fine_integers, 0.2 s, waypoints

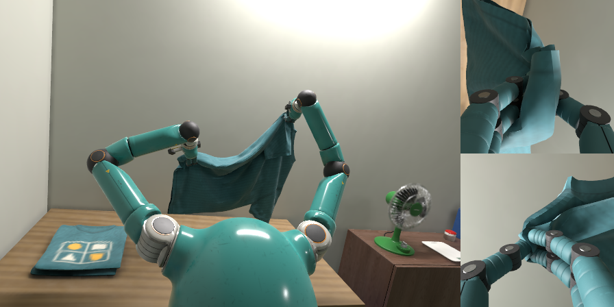R 599 -305 630, 93 -14 -33, -33 3 -94, 0, tips 0 -14 144, 12 -1 145, -12 -1 144. L 527 128 399, 79 -13 -59, 60 29 74, 0, tips 0 10 147, 12 -6 147, -12 -6 148. Base. Camera -677 250 669, 96 -23 -18, -21 -97 14
59882,-30490,63044,-13726,15680,-11298,0,0,-1396,14384,1151,-100,14498,-1152,-137,14397,52684,12805,39920,14087,17716,5535,0,0,983,14664,1151,-559,14724,-1151,-577,14802,0,0,0

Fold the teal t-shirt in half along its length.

60257,-30325,61921,-14043,15577,-10870,0,0,365,13522,1151,-1508,13719,-1152,-1254,13811,54216,15236,42136,14391,17395,6186,0,0,-1617,13200,1151,1323,13748,-1152,1586,13718,0,8,1
